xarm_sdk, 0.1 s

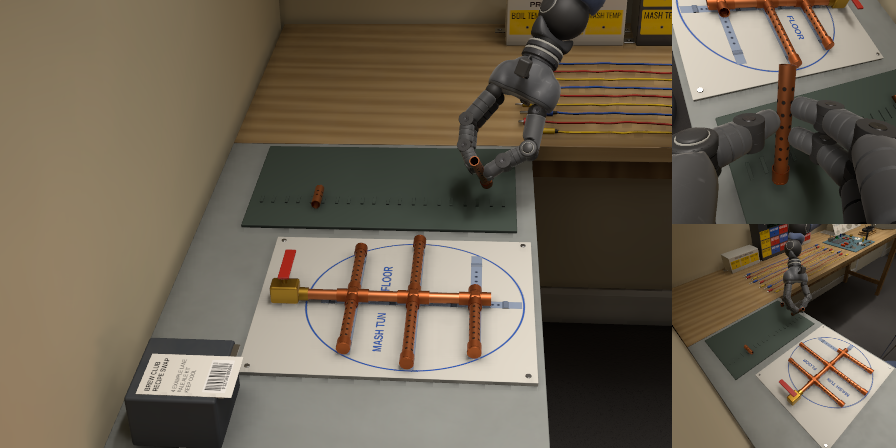R 704 -221 91, 12 72 -68, 98 4 22, 7, tips 0 -15 176, 15 15 178, -15 15 177. Base. Camera -17 1129 913, 51 -68 -52, -82 -58 -5
arm.set_servo_cartesian([704.1, -220.6, 91.1, 162.3, -44.2, 105.0])
arm.set_gripper_position(41)
arm.move_thumb(0.0, -15.2, 176.1)
arm.move_index(15.2, 14.8, 177.6)
arm.move_middle(-15.2, 14.7, 177.4)
base.move(0.0, 0.0, 0.0)

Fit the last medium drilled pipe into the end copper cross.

arm.set_servo_cartesian([684.6, -177.9, 84.8, 165.9, -29.9, 107.4])
arm.set_gripper_position(0)
arm.move_thumb(0.0, 1.2, 169.1)
arm.move_index(15.2, 1.4, 172.0)
arm.move_middle(-15.2, 1.3, 171.8)
